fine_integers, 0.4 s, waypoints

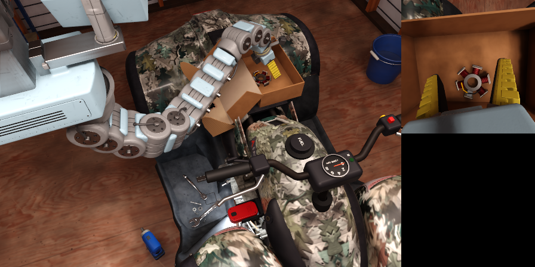R 786 319 892, 33 7 -94, 20 -98 0, 92. Camera 266 -609 1951, 12 55 -83, 95 -30 -6
78626,31875,89216,-30429,-3150,-5359,9200

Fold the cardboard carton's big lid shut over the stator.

76893,32504,95171,-30350,-3157,-5801,9200
